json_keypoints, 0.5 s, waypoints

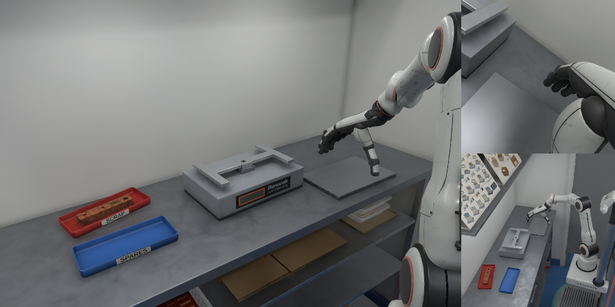R 586 -297 58, 0 3 -100, 99 13 0, 136, tips 21 -35 163, 30 168 164, 6 169 165, -18 169 160, -40 165 132. Base. Camera -151 450 531, 83 -38 -40, -43 -90 -3
{"arm": {"points": [587.0, -300.9, 177.5, 508.9, -307.0, 57.6, 663.9, -287.0, 57.5], "thumb": [21.0, -34.9, 163.3], "index": [30.1, 167.9, 164.4], "middle": [6.0, 168.5, 164.6], "ring": [-17.9, 169.0, 159.9], "little": [-40.2, 165.2, 132.1]}, "base": [0.0, 0.0, 0.000]}

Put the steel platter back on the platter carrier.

{"arm": {"points": [586.7, -300.2, 173.2, 508.6, -306.5, 53.4, 663.6, -286.5, 53.2], "thumb": [21.4, -35.2, 163.1], "index": [30.1, 167.6, 163.6], "ring": [-18.0, 168.9, 160.0]}, "base": [-0.1, 0.0, 0.000]}
